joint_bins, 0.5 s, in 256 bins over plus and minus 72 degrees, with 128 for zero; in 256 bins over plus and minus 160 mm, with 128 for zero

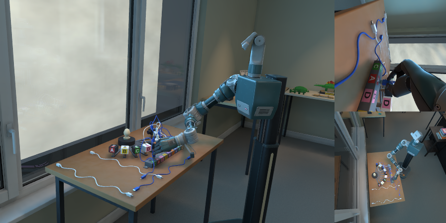R joints 44 22 -79 97 -20 -79 33, 587 -23 61, 54 -57 -62, 81 56 19, 0, tips 11 37 123, 16 56 125, 7 45 63, -10 43 56, -22 42 50. Torso joints 733. Base. Camera 959 1428 714, -27 -93 -26, -96 26 7

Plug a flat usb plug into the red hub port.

130 132 129 139 137 128 126 0 127 122 131 127 133 131 128 128 128 128 128 128 128 128 128 128 128 128 128
